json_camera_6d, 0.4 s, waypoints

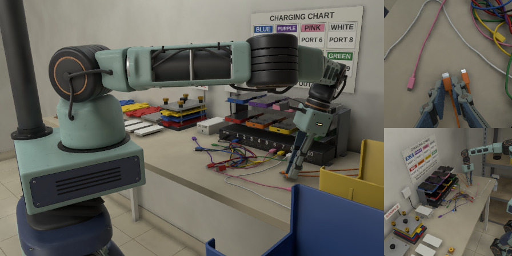R 285 118 939, -26 93 26, -5 -28 96, 15. Base. Camera 417, -3 -96 -28
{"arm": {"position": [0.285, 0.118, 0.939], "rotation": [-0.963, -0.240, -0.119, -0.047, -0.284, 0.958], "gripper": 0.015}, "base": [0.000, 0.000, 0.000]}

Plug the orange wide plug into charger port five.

{"arm": {"position": [0.275, 0.081, 0.955], "rotation": [-0.926, -0.333, 0.179, 0.278, -0.278, 0.919], "gripper": 0.000}, "base": [0.000, 0.000, 0.000]}
